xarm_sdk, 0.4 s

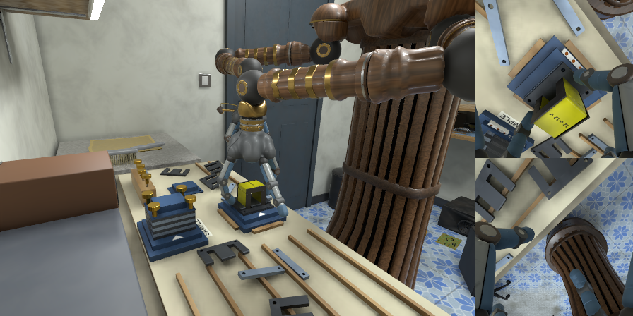R 490 -155 115, 0 0 -100, -100 -5 0, 88, tips 0 -53 179, 146 0 158, 0 54 179, -145 0 159. L 623 104 74, 0 0 -100, -100 -6 0, 88, tips 0 54 179, 146 0 158, 0 -54 179, -146 0 158. Camera 951 687 391, -42 -85 -31, -90 44 2
right.set_servo_cartesian([489.7, -155.2, 114.5, 179.8, 0.0, -87.1])
right.set_gripper_position(381)
right.move_thumb(0.0, -53.4, 178.7)
right.move_index(145.7, 0.0, 157.7)
right.move_middle(-0.3, 53.8, 178.8)
right.move_ring(-144.6, 0.0, 158.9)
left.set_servo_cartesian([622.7, 104.0, 74.0, 179.9, -0.1, -86.8])
left.set_gripper_position(383)
left.move_thumb(0.0, 53.7, 178.8)
left.move_index(145.6, 0.0, 157.5)
left.move_middle(0.2, -53.8, 178.6)
left.move_ring(-146.0, 0.0, 157.6)

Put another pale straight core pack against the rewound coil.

right.set_servo_cartesian([490.1, -151.6, 113.2, 179.7, 0.1, -89.1])
right.set_gripper_position(382)
right.move_thumb(0.0, -53.3, 178.8)
right.move_index(145.8, 0.0, 157.6)
right.move_middle(-0.5, 54.5, 178.7)
right.move_ring(-146.4, 0.0, 157.6)
left.set_servo_cartesian([610.7, 124.1, 127.3, 179.9, -0.1, -86.8])
left.move_thumb(0.0, 53.9, 178.7)
left.move_index(145.9, 0.0, 157.2)
left.move_middle(0.3, -53.7, 178.7)
left.move_ring(-145.9, 0.0, 157.9)
